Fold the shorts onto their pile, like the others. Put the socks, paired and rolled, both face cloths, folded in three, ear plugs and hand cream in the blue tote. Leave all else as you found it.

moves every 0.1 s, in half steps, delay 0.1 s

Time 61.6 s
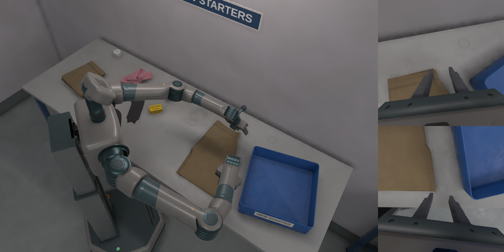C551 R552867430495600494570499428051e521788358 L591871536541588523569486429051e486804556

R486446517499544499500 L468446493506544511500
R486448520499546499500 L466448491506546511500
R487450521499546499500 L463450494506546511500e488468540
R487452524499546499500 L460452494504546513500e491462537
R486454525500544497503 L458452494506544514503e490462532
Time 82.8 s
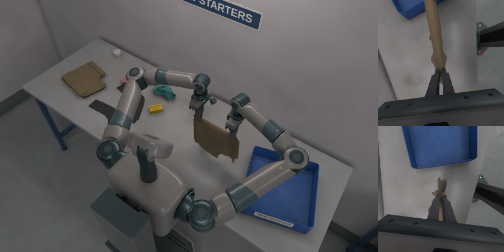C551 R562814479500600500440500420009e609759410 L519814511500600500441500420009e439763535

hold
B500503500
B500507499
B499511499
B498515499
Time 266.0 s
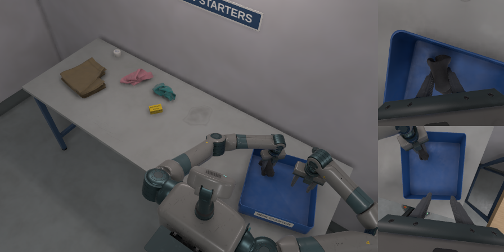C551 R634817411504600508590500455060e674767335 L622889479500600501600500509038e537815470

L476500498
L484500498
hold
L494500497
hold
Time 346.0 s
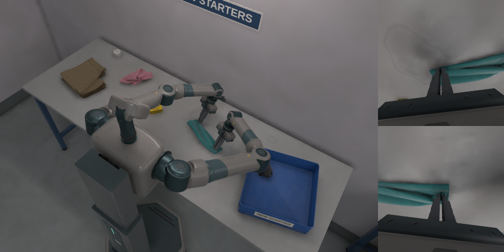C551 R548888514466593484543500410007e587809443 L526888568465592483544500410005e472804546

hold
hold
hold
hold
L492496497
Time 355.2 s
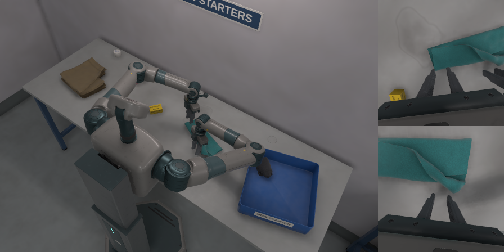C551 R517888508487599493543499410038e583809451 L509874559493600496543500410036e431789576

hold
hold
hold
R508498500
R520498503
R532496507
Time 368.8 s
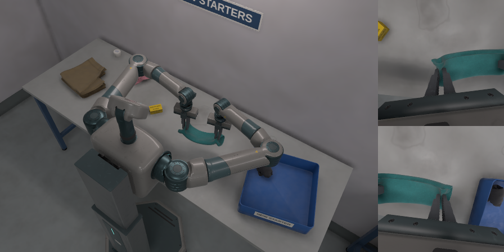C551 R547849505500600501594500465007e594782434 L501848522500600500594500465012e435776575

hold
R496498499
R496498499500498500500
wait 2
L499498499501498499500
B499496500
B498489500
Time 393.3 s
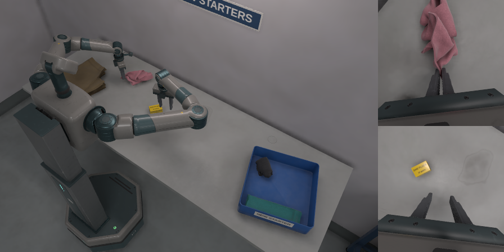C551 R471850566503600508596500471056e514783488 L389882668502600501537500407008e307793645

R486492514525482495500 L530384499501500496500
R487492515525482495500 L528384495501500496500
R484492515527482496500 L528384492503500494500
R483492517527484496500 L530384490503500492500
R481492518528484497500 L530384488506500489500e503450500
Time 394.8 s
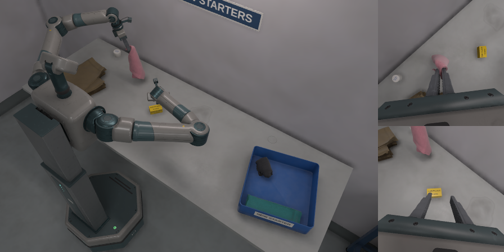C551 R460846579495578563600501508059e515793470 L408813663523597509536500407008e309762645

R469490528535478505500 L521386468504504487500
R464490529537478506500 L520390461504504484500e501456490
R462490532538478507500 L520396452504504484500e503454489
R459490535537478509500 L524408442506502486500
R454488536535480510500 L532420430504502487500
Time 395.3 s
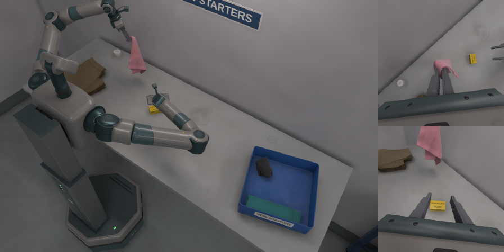C551 R454845586481560578597500523059e514800463 L413791656533594512533500406008e309753643

R454488536534480509500 L537434418
R454490536531482509500 L539446411501500490500
R463492531524486507500 L535462418
R469494522517490506500 L526474432
R480494514 L514484458500502497500
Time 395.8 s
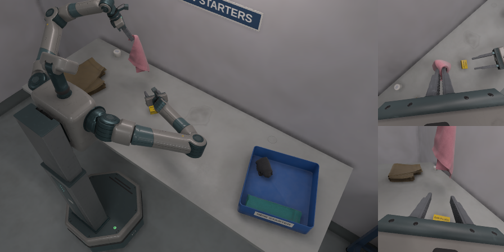C551 R445843593468541585593500536059e512809463 L420779640538591514533501406008e314746641

R489498506506498503500
hold
hold
hold
hold
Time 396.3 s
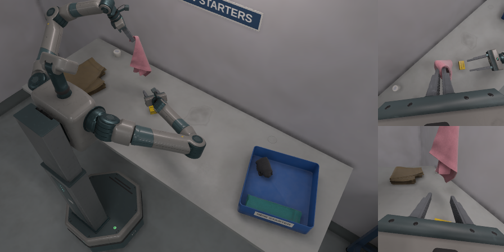C551 R444843595466538586593500537059e511812464 L422778636539591514532500405008e316744640

hold
hold
hold
hold
hold
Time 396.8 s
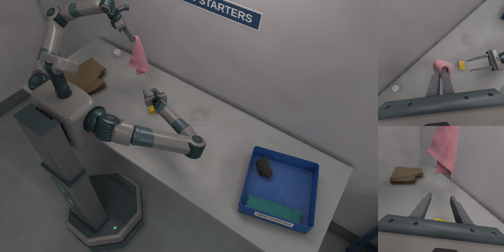C551 R444843595466538586593500537059e511812464 L422778636539591514532500405008e316744640

hold
hold
hold
hold
hold
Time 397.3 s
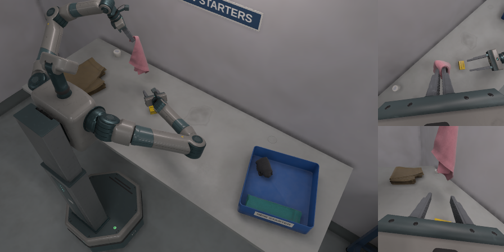C551 R444843595466538586593500537059e511812464 L422778636539591514532500405008e316744640

hold
hold
hold
hold
hold
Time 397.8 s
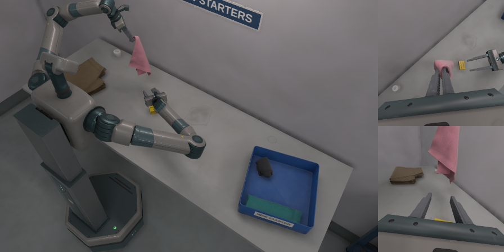C551 R444843595466538586593500537059e511812464 L422778636539591514532500405008e316744640

hold
hold
hold
hold
hold
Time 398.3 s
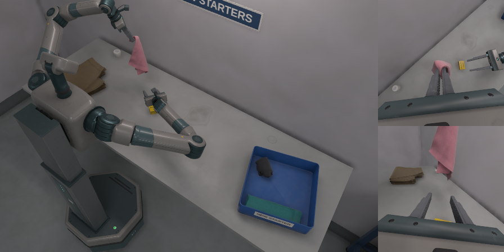C551 R444843595466538586593500537059e511812464 L422778636539591514532500405008e316744640

hold
hold
hold
hold
hold
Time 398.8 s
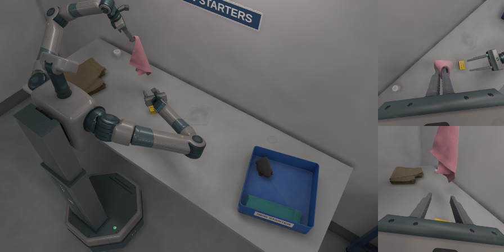C551 R444843595466538586593500537059e511812464 L422778636539591514532500405008e316744640

hold
hold
hold
hold
hold
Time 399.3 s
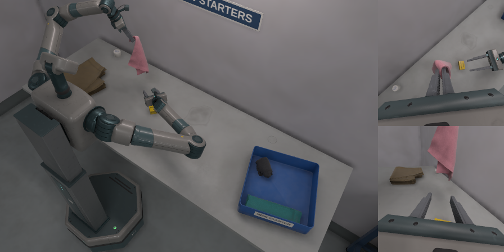C551 R444843595466538586593500537059e511812464 L422778636539591514532500405008e316744640

hold
hold
hold
hold
hold
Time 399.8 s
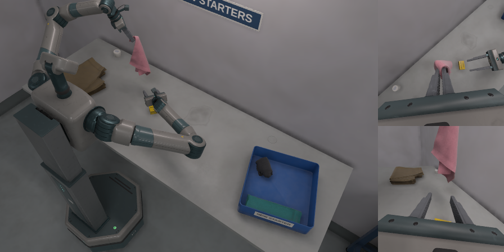C551 R444843595466538586593500537059e511812464 L422778636539591514532500405008e316744640

hold
hold
hold
hold
hold
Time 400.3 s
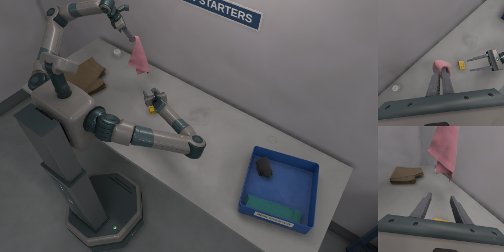C551 R444843595466538586593500537059e511812464 L422778636539591514532500405008e316744640

hold
hold
hold
hold
hold
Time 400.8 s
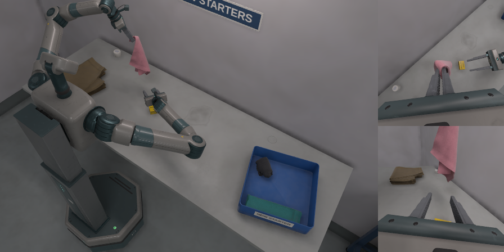C551 R444843595466538586593500537059e511812464 L422778636539591514532500405008e316744640

hold
hold
hold
hold
hold
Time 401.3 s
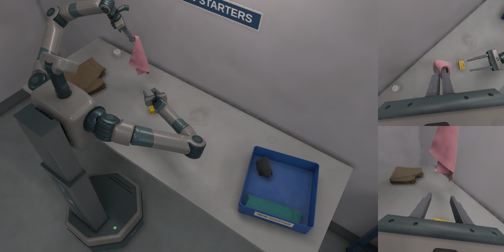C551 R444843595466538586593500537059e511812464 L422778636539591514532500405008e316744640

hold
hold
hold
hold
hold
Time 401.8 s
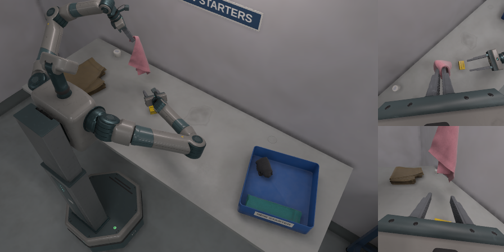C551 R444843595466538586593500537059e511812464 L422778636539591514532500405008e316744640

hold
hold
hold
hold
hold
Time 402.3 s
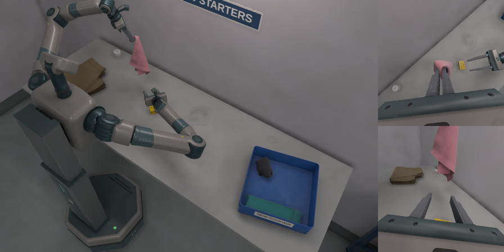C551 R444843595466538586593500537059e511812464 L422778636539591514532500405008e316744640

hold
hold
hold
hold
hold
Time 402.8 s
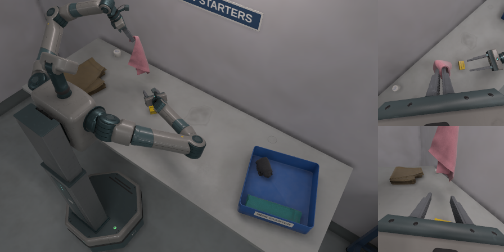C551 R444843595466538586593500537059e511812464 L422778636539591514532500405008e316744640

hold
hold
hold
hold
hold
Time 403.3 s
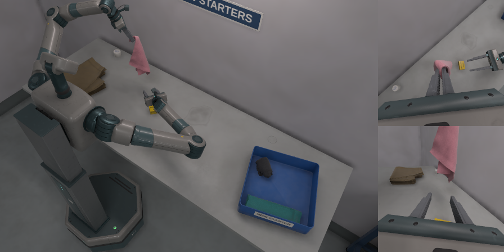C551 R444843595466538586593500537059e511812464 L422778636539591514532500405008e316744640

hold
hold
hold
hold
hold
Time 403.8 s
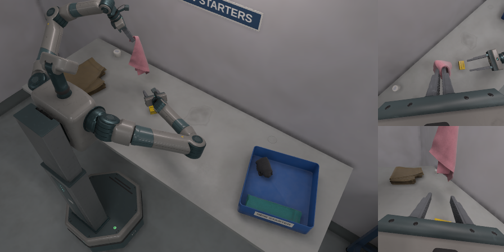C551 R444843595466538586593500537059e511812464 L422778636539591514532500405008e316744640

hold
hold
hold
hold
hold
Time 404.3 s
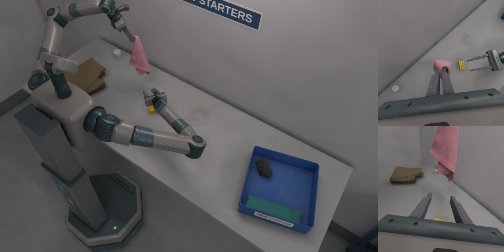C551 R444843595466538586593500537059e511812464 L422778636539591514532500405008e316744640

hold
hold
R497496497 L497500497501494499500
R496494499 L499502499501488499500e503492497
R494490497501502499500 L499506499501480499500
R493488499 L499508499499474499500
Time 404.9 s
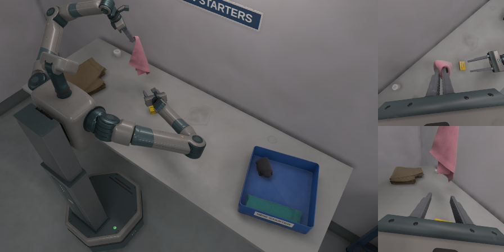C551 R444843595466538586593500537059e511812464 L422778636539591515536501407008e316744640

R492488497503504500500 L497508497499470499500
R493488499 L497510500499470499500
R492490500 L497510500500470500500
R492488500500502500497e500498511 L497508500500468500500
R492490500500502500497e500500508 L496508499500468500500
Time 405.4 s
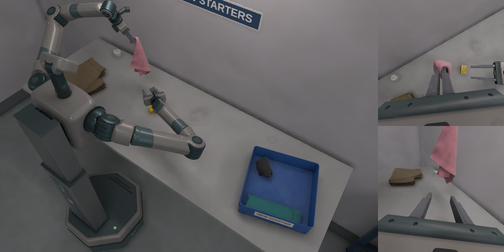C551 R443841595467536587594500535059e511814464 L422781636536591522554500416008e318742639

R493488499503504500500e499502507 L497508500501468499500
R493488499e496510504 L497508500501470499500
R492488500e496514504 L499508499501470499500
R492490500500502500500 L496508499500468500500
R493488501500504500500 L496510499500468500500
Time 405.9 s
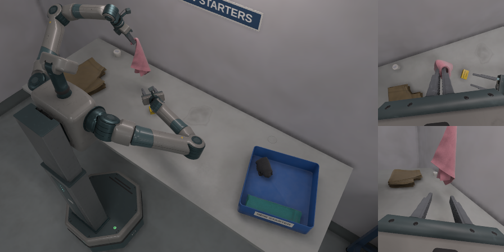C551 R441839595469536588594500533056e510815465 L422783637530590530571500429007e321740638

R494488500 L496508499500468500500
R494488500503504500500 L497508500500470500500
R492488500 L497508500500470500500
R492490500503502500497e493520504 L497508500501470499500
R493490501501502501497 L496508499501468499500
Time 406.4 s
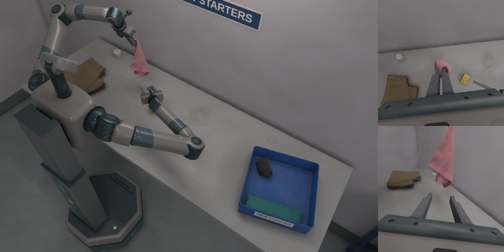C551 R440837595471535589595500531056e510817466 L422785637523591536584500446007e325738637

R493490501501502501500 L496508499501468499500e526490492
R493488501503504500500 L496506499500468500500e527488490
R493490501 L497506500500468500500
R493490501 L497506500500470500500
R494488503500502500500 L497508500500470500500
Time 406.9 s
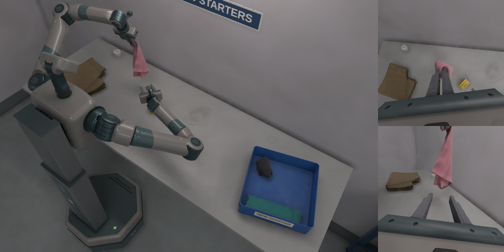C551 R440835595473534590596500529053e508820467 L422787637514590540594500466007e330736635

R494488503500504500500 L496508499500470500500
R493488501e493520507 L496508499500468500500
R493490501503502500500 L496506499499468499500
R493490501503502500500 L496506499501468499500
R493490501 L496506499501470499500
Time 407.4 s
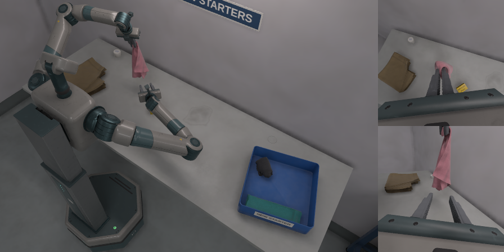C551 R439833596474533591596500528053e507822468 L421789637506591542599500487007e336735633

R493490501501504501497 L497506500501470499500
R494490503 L497506500500470500500e528494489
R494490503501504501500 L497506500500468500500e526484483
R491490503 L496506499500468500500e524474479
R491490503501502499500 L496506499500468500500
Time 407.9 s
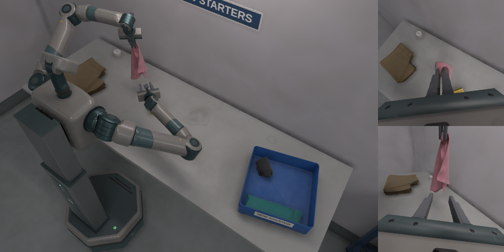C551 R438831597476532592597500525050e506825470 L421791637495590542599500511006e342732630

R493490501501502499500 L496504499500470500500
R494490503501504499500 L497506500500470500500e527494487
R494492503e494514508 L497506500500474500500
L497502500501480499500e517488486
R494494500 L496500499501488499500
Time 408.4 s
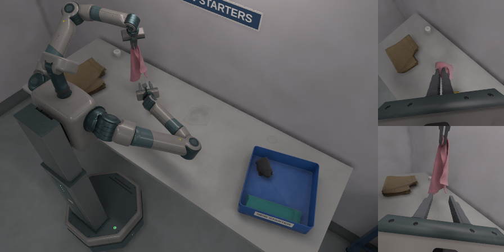C551 R437830597478531592597499524050e505826472 L421792637487590541595500530006e346730628

L497498497
R496496499
R497498500
hold
hold
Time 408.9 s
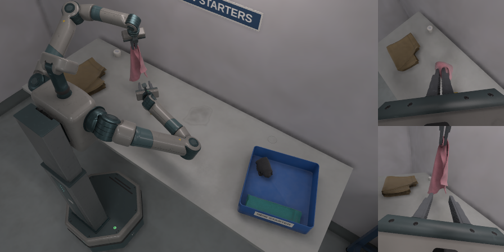C551 R437830597478531592597499524050e505827472 L421792637487590541595499532006e347729627

hold
hold
L494498500
hold
hold
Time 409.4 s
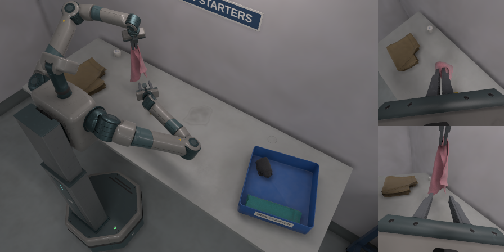C551 R437830597478531592597499524050e505827472 L421792637487590541595499532006e347729627

hold
hold
hold
hold
hold
hold
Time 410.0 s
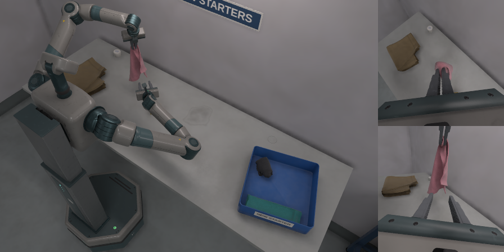C551 R437830597478531592597499524050e505827472 L421792637487590541595499532006e346729627

hold
hold
hold
hold
hold
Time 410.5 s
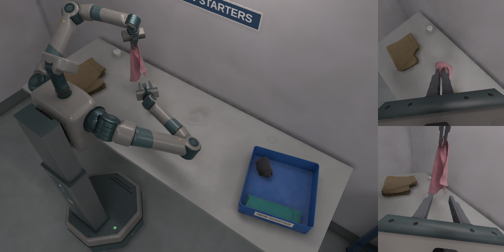C551 R437830597478531592597499524050e505827472 L421792637487590541595499532006e346729627

hold
hold
hold
hold
hold
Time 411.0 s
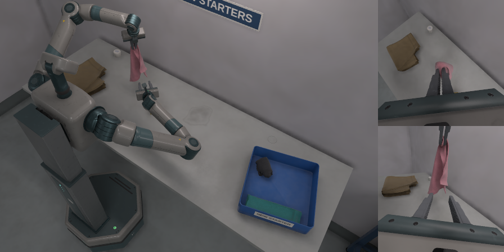C551 R437830597478531592597499524050e505827472 L421792637487590541595499532006e346729627

hold
hold
hold
hold
hold
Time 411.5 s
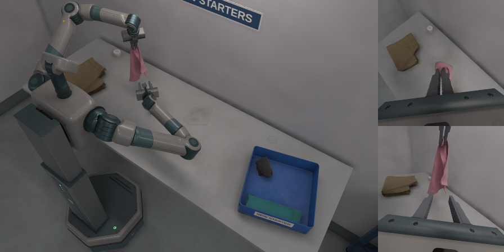C551 R437830597478531592597499524050e505827472 L421792637487590541595499532006e346729627

hold
hold
hold
hold
hold
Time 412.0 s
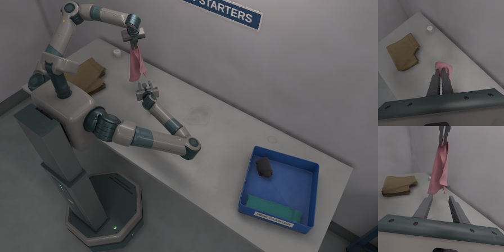C551 R437830597478531592597499524050e505827472 L421792637487590541595499532006e346729627

R493492507500502500497
R490488515497504500500
R484482527496506499497
R483480537494506500495
R480480542493506499500
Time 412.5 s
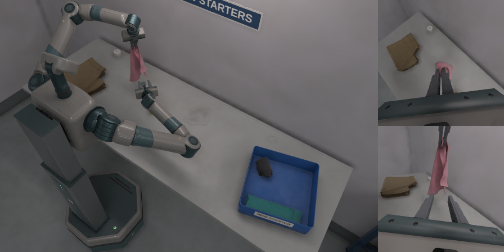C551 R436828599479532592598500522045e505827476 L421792637487590541595499532006e346729627

R480480545493508499496
R481484547493508499500
R480488548492510500500
R484494549492510500500
R484498549490510499500
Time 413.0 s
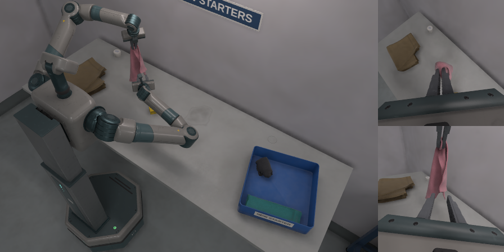C551 R433825609484537592599500517038e502827492 L421792637487590541595499532006e346729627

R485504551490508499500
R487506549490508499500
R488510551493506499500
R490510549
R491516548
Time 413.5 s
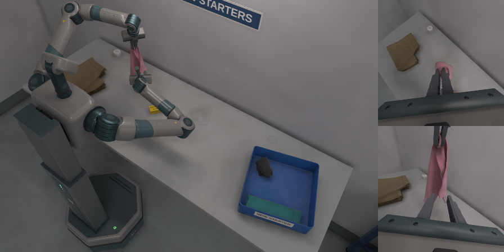C551 R430826619490543590599501511038e498826507 L421792637487590541595499532006e346729627

R494520545500502500500
R494518537
R496516527
R498508516
R499504507
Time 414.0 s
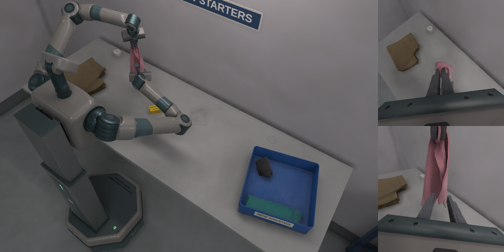C551 R429830628491544590600501510038e494828513 L421792637487590541595499532006e346729627

hold
hold
hold
R499498499500500500487
R499498499500500500474
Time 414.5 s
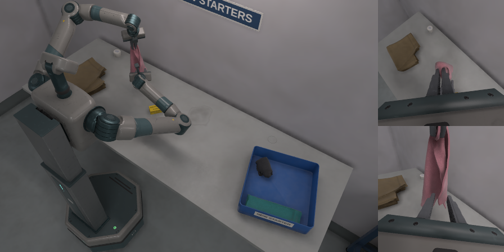C551 R429831629491543590600501510038e493828513 L421792637487590541595499532006e346729627

R501498499
R501496499500500500494
R501496499500500500494
R501498499
hold
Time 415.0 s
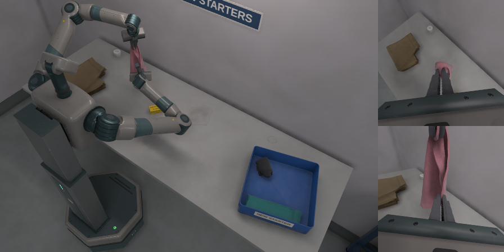C551 R430830629491544590600501510004e494828513 L421792637487590541595499532006e346729627

hold
hold
hold
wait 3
R497498497499500499500 L499498499499508499500
R497498494 L499498499497516500500
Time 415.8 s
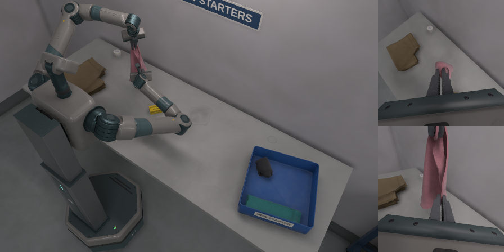C551 R430831629491544590600501510004e494828513 L421792637487590541595499532006e346729627

R497496494497498497500 L499500496497526500500
R496498493496498499500 L499500496497534500500
R497496491 L500500494497540500500
R499498490494498500500 L501500496497542500500e470508515
R500496489 L501500496497542500500
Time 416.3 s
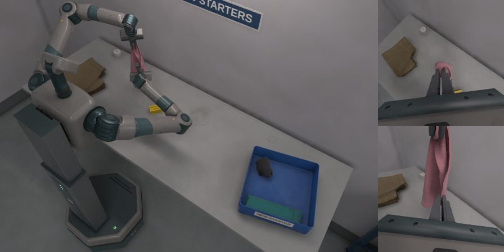C551 R430831629491546589599500511004e494826513 L421792637494591541599500515006e342730629

R500496489494498500500 L501500496497542500500
R500498489496498499500 L501500496497542500500
R500498489496498499500 L503502494496544501500
R502498487494498497500 L503502494496544501500
R503498486493498499500 L503502494494544500500
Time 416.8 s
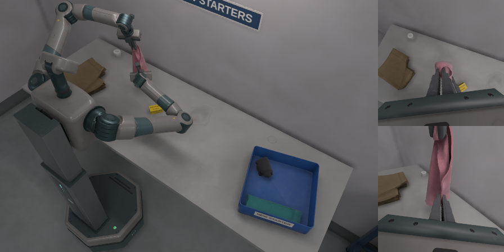C551 R430830627490548587599500512004e496824513 L422793637506592539599500485006e336732632

R503496486493498499500 L501502496497542500500
R502496484493498499500 L501500496497542500500
R502496484493498499500 L501502496499542501500e474516511
R503496483492498500500 L503502494497544500500
R506496483492498500500 L503502494499544501500
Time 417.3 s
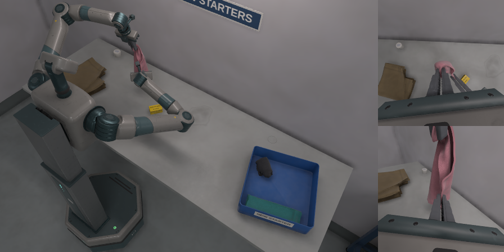C551 R431830624489552584599499513004e497821513 L423794636516593533590500456006e330735635

R507494482490496499500 L503502494497542503500
R507496479492496497500 L503502494497542503500
R509496477492496497500 L501504496497542503500
R509496477490498499500 L503504494499542501500
R510494479490498499500 L501504496499542501500
